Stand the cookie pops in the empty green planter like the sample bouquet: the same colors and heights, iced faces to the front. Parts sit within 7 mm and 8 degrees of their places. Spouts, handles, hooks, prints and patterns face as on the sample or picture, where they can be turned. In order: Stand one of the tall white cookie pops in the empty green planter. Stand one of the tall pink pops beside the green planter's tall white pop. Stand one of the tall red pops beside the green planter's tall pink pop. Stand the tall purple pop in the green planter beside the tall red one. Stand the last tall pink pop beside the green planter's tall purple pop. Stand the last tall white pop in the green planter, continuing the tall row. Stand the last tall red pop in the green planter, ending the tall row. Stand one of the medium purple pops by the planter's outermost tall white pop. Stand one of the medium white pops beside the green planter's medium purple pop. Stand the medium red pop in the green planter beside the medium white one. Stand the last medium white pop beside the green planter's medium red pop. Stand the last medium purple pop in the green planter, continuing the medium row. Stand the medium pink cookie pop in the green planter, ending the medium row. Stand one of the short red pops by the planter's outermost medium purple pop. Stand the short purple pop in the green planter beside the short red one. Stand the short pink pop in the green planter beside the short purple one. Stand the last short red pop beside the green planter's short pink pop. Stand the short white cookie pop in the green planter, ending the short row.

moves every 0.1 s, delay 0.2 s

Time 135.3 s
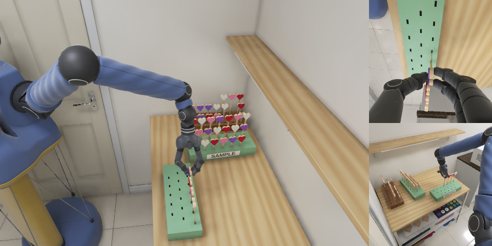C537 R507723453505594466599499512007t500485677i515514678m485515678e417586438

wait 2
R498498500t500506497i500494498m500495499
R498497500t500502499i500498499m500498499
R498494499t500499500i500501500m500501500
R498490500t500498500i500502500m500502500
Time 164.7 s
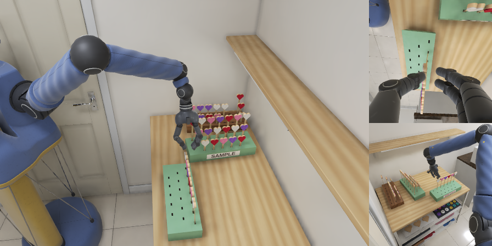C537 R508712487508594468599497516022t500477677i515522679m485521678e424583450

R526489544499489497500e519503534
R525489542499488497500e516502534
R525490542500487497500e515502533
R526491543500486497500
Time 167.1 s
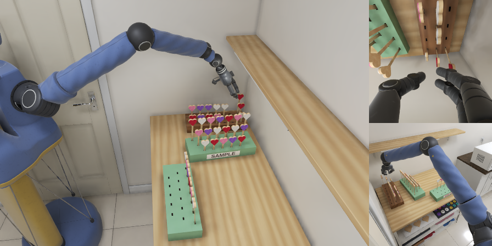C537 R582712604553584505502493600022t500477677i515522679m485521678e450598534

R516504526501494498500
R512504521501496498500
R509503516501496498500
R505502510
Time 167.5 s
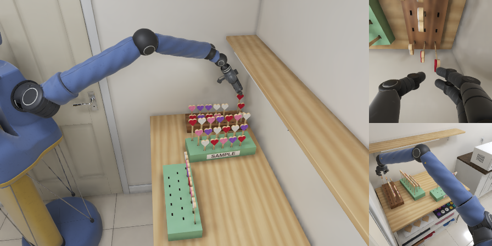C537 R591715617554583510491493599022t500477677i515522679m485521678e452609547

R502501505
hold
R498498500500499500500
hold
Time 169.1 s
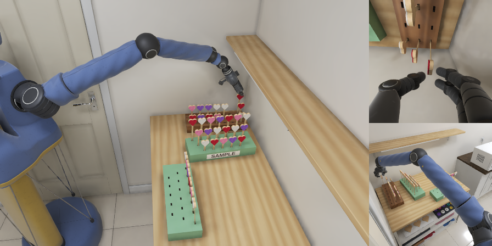C537 R593719622555583513488493599022t500477677i515522679m485521678e454615551

R498505500500500500500t500505500i500495500m500496500
R498500500i500494500m500495500
R498498501t500505500i500494500m500495500
Rt500505500i500494500m500495500
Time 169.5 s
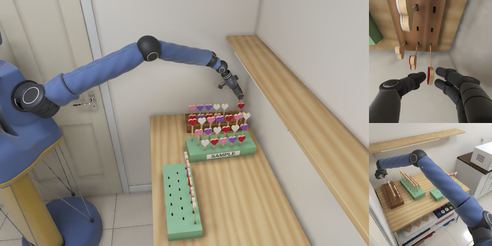C537 R593726622555582513488493599018t500479677i515520679m485520678e455618551

Rt500505500i500494500m500495500
Rt500501500i500493500m500495500
Rt500503498i500497498m500498499
R498498499t500507497i500496497m500496498
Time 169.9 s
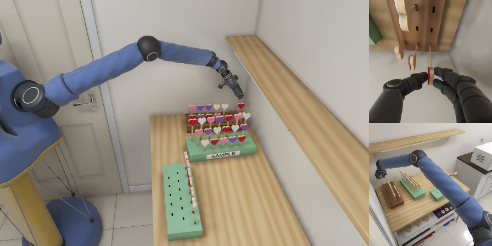C537 R593726622555582513488493599009t500483677i515514679m485515679e455619552

R498495499t500511495i500494496m500495497
R498490499t500510496
R498483500m500494498
R498477500
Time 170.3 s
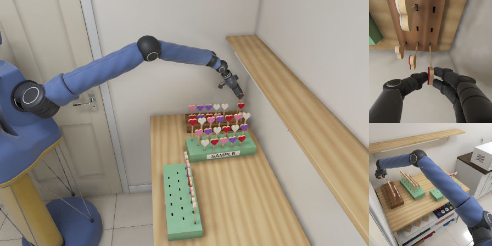C537 R593726622555582513488493599007t500484676i515514678m485514678e455618551

R497470499
R496466499
R487464500500501500500e493486504
R477463501500502500500e491480497
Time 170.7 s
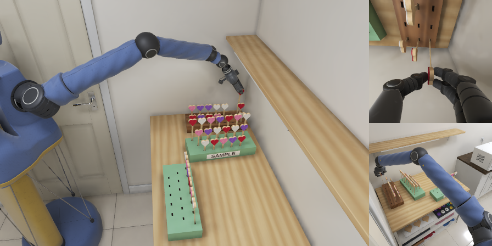C537 R593718622555582513488493599007t500484676i515514678m485514678e454614550

R468460499499504500500e492479488
R463459496499505500500e496482480
R460460494500506500500e498485475
R459462490500507501500e496485477
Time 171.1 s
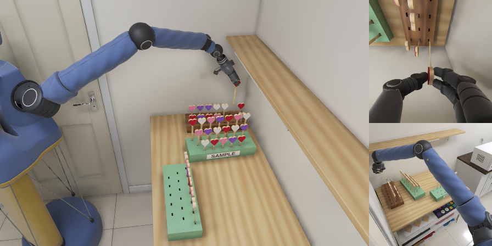C537 R582700622556582511491493599007t500484676i515514678m485514678e449602545

R459464485499507501500e497487477
R459466481499508501500e495486477
R460469475499509501500e492484479
R462472470499510501500
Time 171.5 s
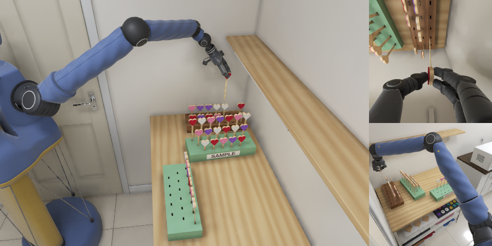C537 R565684617557582506501492600007t500484676i515514678m485514678e446592530

R464476464499512501500
R466480460499513501500
R468483458499513502500
R470485456498514502500e489485485
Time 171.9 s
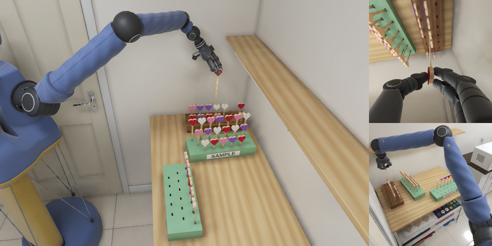C537 R551674605557582498514492599007t500484676i515514678m485514678e441583517

R471487454498516501500e487485488
R472488454499517501500e490490486
R474490453499517502500e487487490
R476491451498518502500e484482495
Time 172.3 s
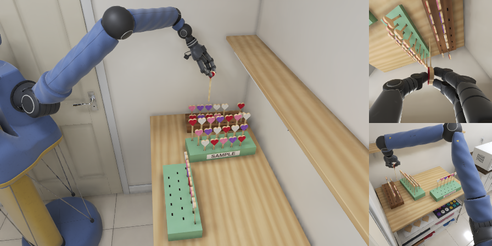C537 R536667584554583485536493593007t500484676i515514678m485514678e435575506

R476493451498519501500e481481499
R477495450498519501500e482483499
R478499450499519501500e488489496
R480505450499519501500e488489499
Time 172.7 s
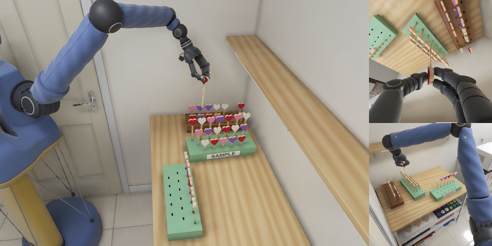C537 R527664565548583473557494582007t500484676i515514678m485514678e427567500

R481513449499519501500e494495499
R482517452499519501500e501502495
R484523454499518501500e506506495
R484528455499517501500e503503501
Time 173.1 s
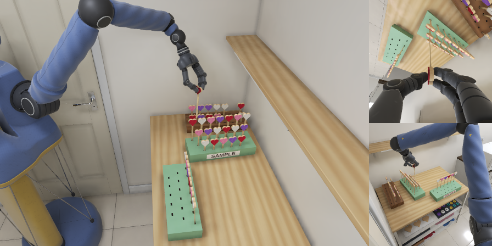C537 R518668541537583459579495561007t500484676i515514678m485514678e420562496

R484530457499516501500i500494498m500493497e503502503
R485530459499515501500e510509496
R485532461500514501500e516516487
R487534461500513501500
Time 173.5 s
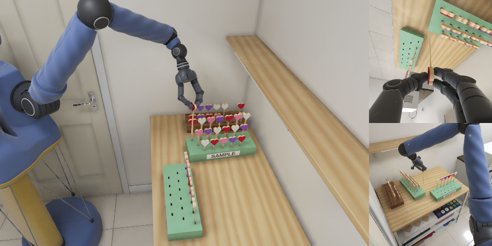C537 R511681521525583450592497540007t500484676i515514678m485514678e420562493

R487533464499511501500e513513493
R488531468499510500500e508507503
R489527474499508500500e509509499
R490524479500506500500e512514492
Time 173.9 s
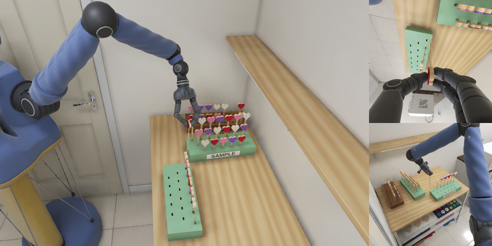C537 R506697504514583446598498522007t500484676i515514678m485514678e424567487

R493521483500504500500
R495517487500503500500
R497511493500502500500
R497506497500501500500
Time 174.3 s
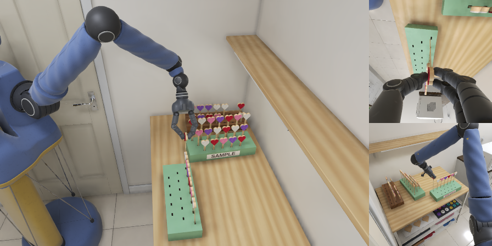C537 R503707497510583445599498514007t500484676i515514678m485514678e427570485

R497502499
R498499500
hold
hold
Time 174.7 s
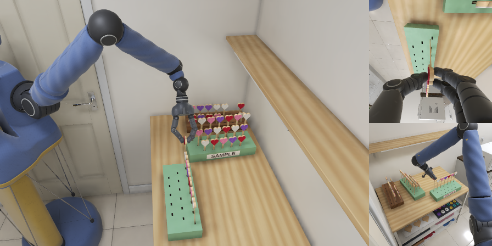C537 R503711494508583444599498512007t500484676i515514678m485514678e429573484

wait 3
R498499500
hold
hold
R499498500
hold
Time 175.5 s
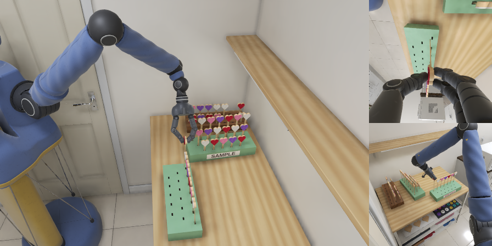C537 R503711495508583444599498512007t500484676i515514678m485514678e429573484

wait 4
R502500500
R506502501
R505504501
R501505500
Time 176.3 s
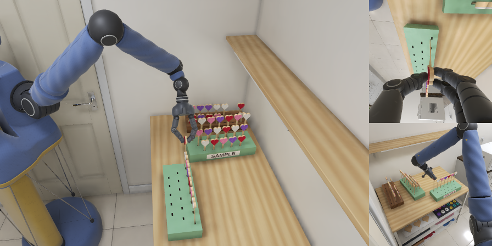C537 R503711495508583444599498512007t500484676i515514678m485514678e430573484

R498505500
R497505500
R497507499500500499500
R496509499500499498500
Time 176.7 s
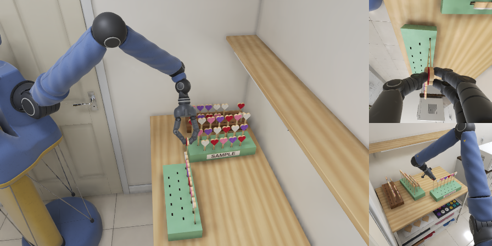C537 R505714495508583444599498512007t500484676i515514678m485514678e432575485

R494513500501498497500
R492515500501498497500e506508498
R493514499500498497500e507508500
R494511500500498498500e507509499
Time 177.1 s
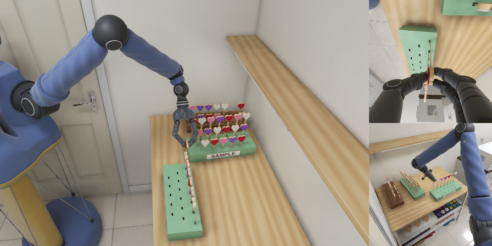C537 R504718495510583444599496513007t500484676i515514678m485514678e433577483

R496506500
hold
hold
Rt500507497i500495498m500495498
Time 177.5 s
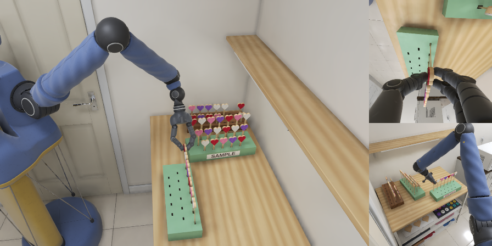C537 R502724495515582445598493516007t500484676i515514678m485514678e434579483

R497497500t500502499i500498499m500498499
R497494500t500499500i500501500m500501500
R498490500t500498500i500502500m500502500
R499481499t500497500i500503500m500503500
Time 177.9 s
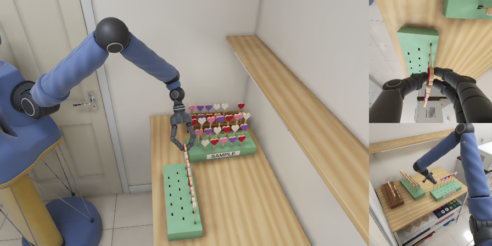C537 R502724495515582445598493516009t500484676i515514678m485514678e434579483

R499474501t500496500i500504500m500504500
R501477512500497500500t500495500i500505500m500505500
R503485525500494501500i500504500e501496516
R506490538501491502500e505498523
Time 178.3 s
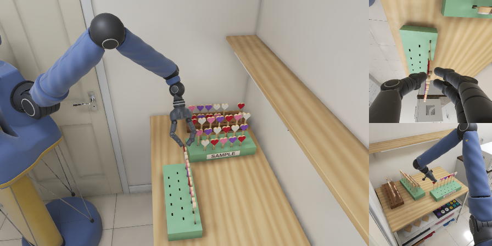C537 R502717495515582445598493516015t500480677i515517678m485517678e431575482

R509492547501487503500e506500524
R509493549502484503500e506501523
R508494548502483503500e504501519
R507495545503482504500e509509506
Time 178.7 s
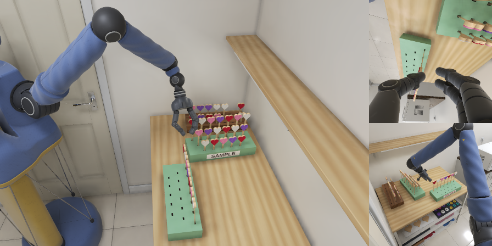C537 R506712514521584449594496533022t500477677i515521678m485521678e431572491

R507496542503482504500e514516496
R507496538503482503500e511512499
R507498537502482504500
R506498537502482504500
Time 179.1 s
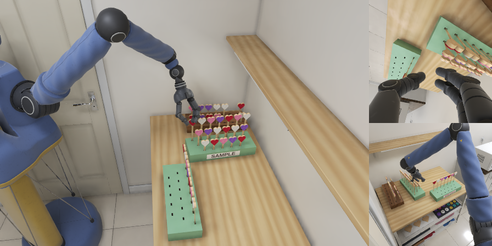C537 R510711534528587458583500556022t500477677i515521678m485521678e433574495

R506499536503481503500e511513497
R506501534503481503500e516520490
R507503533503482504500e515518496
R508505533503482504500e511513505
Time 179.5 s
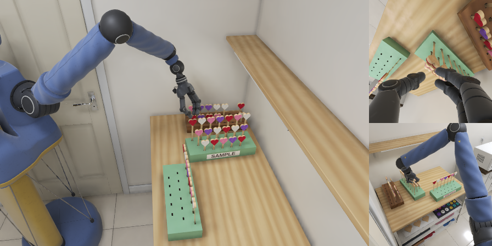C537 R514711551533589469563503577022t500477677i515521678m485521678e435576497

R508506535503482504500
R506508537502482504500
R507508538503482503500
R509509540503482503500
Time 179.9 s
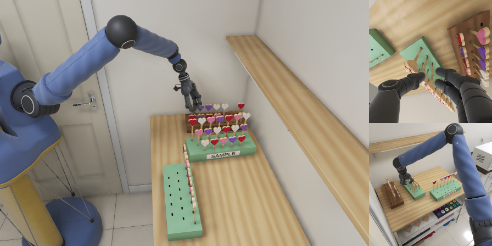C537 R518714567533592481540504592022t500477677i515521678m485521678e440581498

R511509540503482504500
R510510542503483503500e510513524
R509510541503485503500
R508508536502488502500
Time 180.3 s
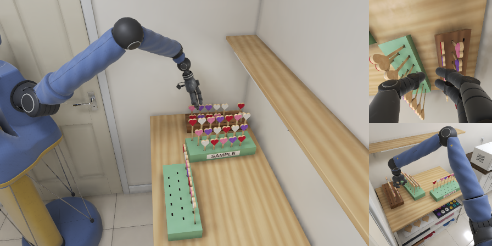C537 R523719585531595493514503599022t500477677i515521678m485521678e443585506

R507508530502491501500
R505507524502494501500
R503506518501496501500
R501504511501497500500
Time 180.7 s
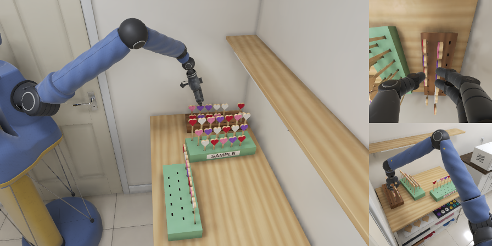C537 R527724601529596500497501600022t500477677i515521678m485521678e446589517

R500503506501498500500
R499501502
hold
hold
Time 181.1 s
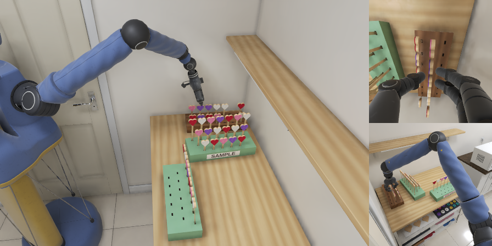C537 R528727605528596501493501600022t500477677i515521678m485521678e447592522

R498506501
R497515501501499500500
R498520501
R498520500t500504500i500495500m500496500
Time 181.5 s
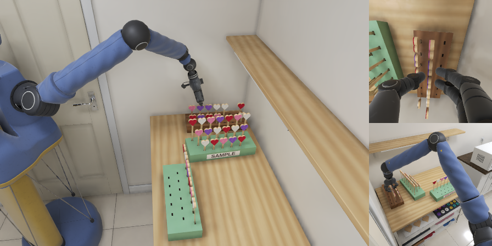C537 R528729606528596502493500600022t500477677i515521678m485521678e448593522

R498513500t500505500
R498505499t500505500i500494500m500496500
R498500500t500505500i500494500m500496500
R498499501t500505500i500494500m500496500
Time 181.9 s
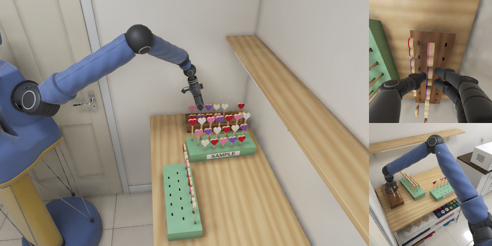C537 R528737606528596502492500600016t500480677i515518678m485519678e451597523

R498498502t500502500i500494500m500496500
Rt500502499i500498499m500499500
Rt500506497i500496497m500497498
Rt500509496i500494497m500495498
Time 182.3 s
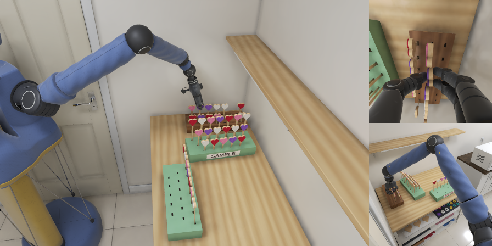C537 R527737607528596503492500600009t500483677i515513679m485515678e451597524

Rt500509496i500493497
R498494499m500494498
R498489499t500508497
R498483499
R499479499e495493503
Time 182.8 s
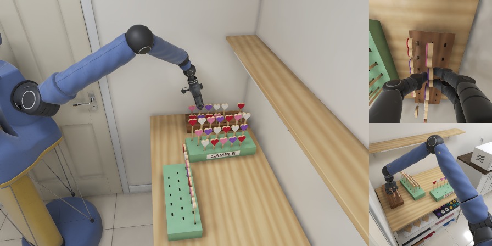C537 R527737607528596503492499600008t500484676i515513678m485515678e451597523

R499473500
R498466500
R497458497
R496452494e497493484
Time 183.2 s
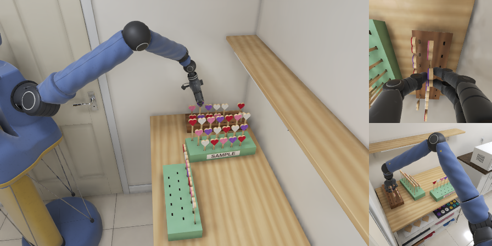C537 R528728607528596503492499600008t500484676i515513678m485515678e448593522

R493451486e497493476
R489455477e492488473
R483464468499501500500
R478473460499503500500
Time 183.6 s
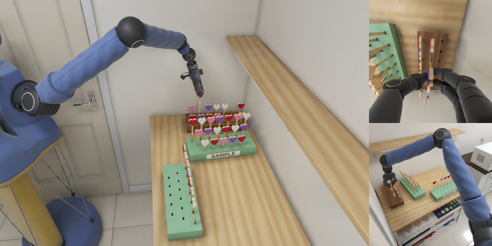C537 R526709603528596503492499600008t500484676i515513678m485515678e444586513

R475484454500505500500
R473493452500506500500
R471498452499507500500
R471500453499507500500e491503457
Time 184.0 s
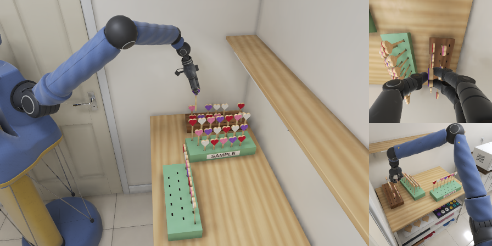C537 R519698590528596503495499600008t500484676i515513678m485515678e439581493

R472501453500508500500e490505457
R474503451500509500500e490507457
R477504449500510500500e489508459
R481505448500511500500
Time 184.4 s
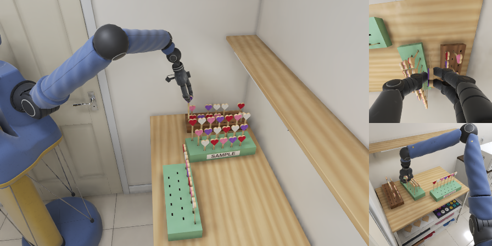C537 R506698566529596501506497600008t500484676i515513678m485515678e434582471

R484506448500512500500
R486505448500514500500
R488505447500515500500
R490505446500516499500e480502471
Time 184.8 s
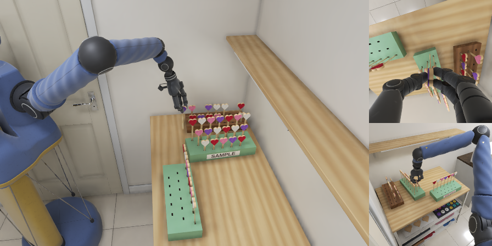C537 R499700546530595498520496598008t500484676i515513678m485515678e427586452

R491505446500516499500e479500474
R492505446500517500500e479500475
R493505446500518500500
R495505447501518499500
